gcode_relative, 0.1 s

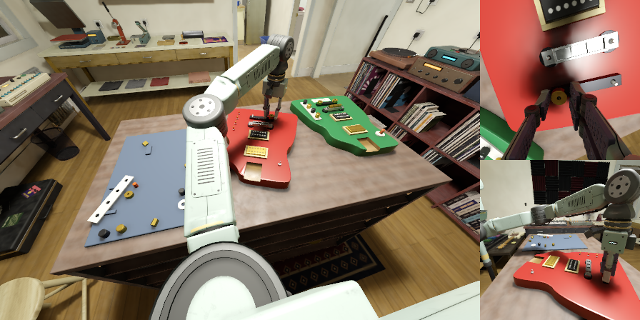R 804 -303 78, 1 -5 -100, 63 78 -3, 30. Base. Head -14 48. Camera 233 -19 466, 65 -16 -74, -24 -97 0

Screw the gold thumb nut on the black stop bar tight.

G91 G1 X-0.3 Y-0.3 Z-0.2 A0.0 B0.0 C1.0 S36.7
